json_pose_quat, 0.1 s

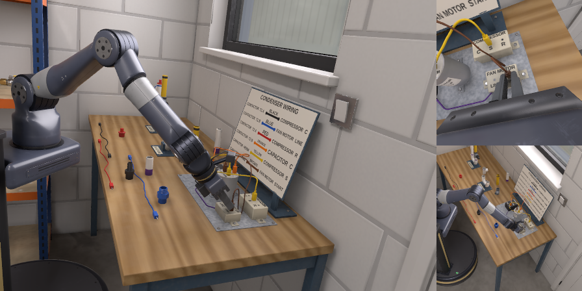R 111 -676 55, 44 -46 -77, -73 -69 0, 11. Base. Camera -786 -927 517, 90 31 -30, 36 -93 12
{"arm": {"position": [0.111, -0.676, 0.055], "rotation": [0.135, 0.864, -0.371, 0.311], "gripper": 0.011}, "base": [0.000, 0.000, 0.000]}

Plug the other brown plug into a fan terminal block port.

{"arm": {"position": [0.111, -0.676, 0.056], "rotation": [0.136, 0.866, -0.371, 0.308], "gripper": 0.000}}
